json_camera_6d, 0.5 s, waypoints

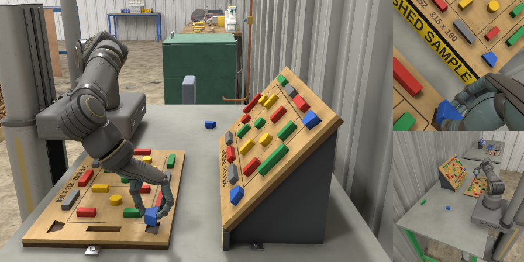R -84 149 695, 1 94 35, 100 0 -3, 17, tips 14 23 104, 18 53 106, 4 54 106. Base. Camera 433, -1 -94 -34
{"arm": {"position": [-0.084, 0.149, 0.695], "rotation": [0.030, -0.349, 0.937, 1.000, 0.002, -0.031], "gripper": 0.017, "thumb": [0.014, 0.023, 0.104], "index": [0.018, 0.053, 0.106], "middle": [0.004, 0.054, 0.106]}, "base": [0.000, 0.000, 0.000]}

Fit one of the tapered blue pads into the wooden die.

{"arm": {"position": [-0.083, 0.156, 0.694], "rotation": [0.033, -0.344, 0.938, 0.999, -0.009, -0.039], "gripper": 0.003, "thumb": [0.015, 0.041, 0.099], "index": [0.017, 0.041, 0.102], "middle": [0.004, 0.047, 0.103]}, "base": [0.000, 0.000, 0.000]}
